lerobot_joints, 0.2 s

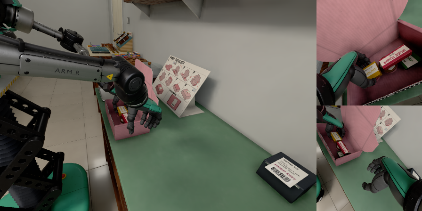R joints 113 84 -126 107 101 -42 -12, 445 -334 167, -12 8 -99, 87 49 -6, 43, tips 15 18 125, 21 76 125, 4 76 125, -12 77 122, -27 78 109. L joints 68 20 -99 94 27 -72 91, 472 -26 44, -1 -1 -100, -100 -1 1, 45, tips 15 -15 124, 21 -74 125, 4 -75 125, -12 -75 122, -27 -71 109. Torso joints 316. Base. Camera 312 -688 457, 43 76 -49, 89 -44 9
{"right_j1.pos": 112.8, "right_j2.pos": 84.0, "right_j3.pos": -126.1, "right_j4.pos": 107.1, "right_j5.pos": 101.2, "right_j6.pos": -41.6, "right_j7.pos": -12.0, "right_grip.pos": 45, "right_thumb_x.pos": 15.1, "right_thumb_y.pos": 17.5, "right_thumb_z.pos": 124.6, "right_index_x.pos": 21.4, "right_index_y.pos": 75.7, "right_index_z.pos": 125.4, "right_middle_x.pos": 3.6, "right_middle_y.pos": 76.3, "right_middle_z.pos": 125.4, "right_ring_x.pos": -12.4, "right_ring_y.pos": 76.5, "right_ring_z.pos": 121.5, "right_little_x.pos": -27.2, "right_little_y.pos": 78.5, "right_little_z.pos": 109.1, "left_j1.pos": 68.3, "left_j2.pos": 19.9, "left_j3.pos": -98.6, "left_j4.pos": 93.8, "left_j5.pos": 26.6, "left_j6.pos": -71.7, "left_j7.pos": 90.6, "left_grip.pos": 46, "left_thumb_x.pos": 14.7, "left_thumb_y.pos": -14.8, "left_thumb_z.pos": 124.4, "left_index_x.pos": 21.2, "left_index_y.pos": -74.2, "left_index_z.pos": 125.2, "left_middle_x.pos": 3.8, "left_middle_y.pos": -74.5, "left_middle_z.pos": 125.4, "left_ring_x.pos": -12.1, "left_ring_y.pos": -74.9, "left_ring_z.pos": 121.8, "left_little_x.pos": -27.4, "left_little_y.pos": -70.5, "left_little_z.pos": 109.4, "t1.pos": 315.7, "forward.pos": 0.0, "left.pos": 0.0, "turn_left.pos": 0.0}

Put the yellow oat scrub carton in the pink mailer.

{"right_j1.pos": 111.4, "right_j2.pos": 82.9, "right_j3.pos": -125.6, "right_j4.pos": 104.5, "right_j5.pos": 106.9, "right_j6.pos": -39.0, "right_j7.pos": -12.1, "right_grip.pos": 45, "right_thumb_x.pos": 15.3, "right_thumb_y.pos": 18.0, "right_thumb_z.pos": 124.8, "right_index_x.pos": 21.4, "right_index_y.pos": 75.6, "right_index_z.pos": 125.4, "right_middle_x.pos": 3.7, "right_middle_y.pos": 76.3, "right_middle_z.pos": 125.3, "right_ring_x.pos": -12.4, "right_ring_y.pos": 75.7, "right_ring_z.pos": 121.5, "right_little_x.pos": -27.2, "right_little_y.pos": 77.9, "right_little_z.pos": 109.5, "left_j1.pos": 68.3, "left_j2.pos": 19.8, "left_j3.pos": -98.6, "left_j4.pos": 93.6, "left_j5.pos": 26.7, "left_j6.pos": -71.6, "left_j7.pos": 90.5, "left_grip.pos": 31, "left_thumb_x.pos": 14.7, "left_thumb_y.pos": -19.8, "left_thumb_z.pos": 123.9, "left_index_x.pos": 21.2, "left_index_y.pos": -71.7, "left_index_z.pos": 125.2, "left_middle_x.pos": 3.8, "left_middle_y.pos": -72.0, "left_middle_z.pos": 124.9, "left_ring_x.pos": -12.1, "left_ring_y.pos": -74.4, "left_ring_z.pos": 122.3, "left_little_x.pos": -27.5, "left_little_y.pos": -70.4, "left_little_z.pos": 109.3, "t1.pos": 315.5, "forward.pos": 0.0, "left.pos": 0.1, "turn_left.pos": 0.0}
